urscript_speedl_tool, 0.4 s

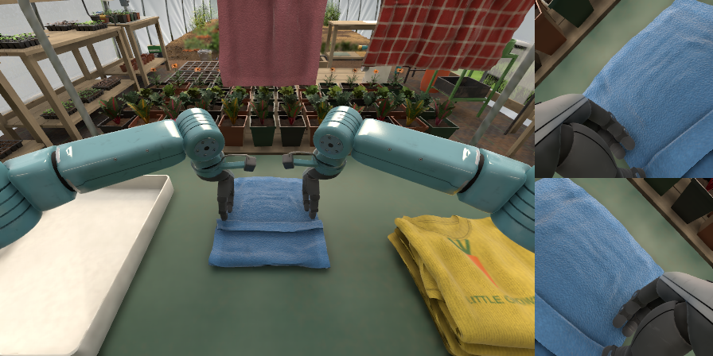R 105 410 369, 0 93 -38, 0 38 93, 23, tips 15 28 124, 21 66 125, 4 66 125. L -100 411 365, 0 93 -37, 1 -37 -93, 23, tips 15 -28 124, 21 -66 125, 4 -66 125. Base. Head 0 40. Camera 448, 0 64 77, 100 0 0

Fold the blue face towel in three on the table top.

speedl(in_tool([0.000, 0.043, -0.069, -0.39, 0.00, 0.00]), a=5) # right
rq_move(194) # right
set_thumb([0.000, 0.000, 0.000]) # right
set_index([0.000, 0.000, 0.000]) # right
set_middle([0.000, 0.000, 0.000]) # right
speedl(in_tool([-0.003, -0.041, -0.070, 0.38, 0.00, 0.00]), a=5) # left
rq_move(195) # left
set_thumb([0.000, 0.000, 0.000]) # left
set_index([0.000, 0.000, 0.000]) # left
set_middle([0.000, 0.000, 0.000]) # left
set_base([0.000, 0.000, 0.000])
set_head([0.00, 0.00])
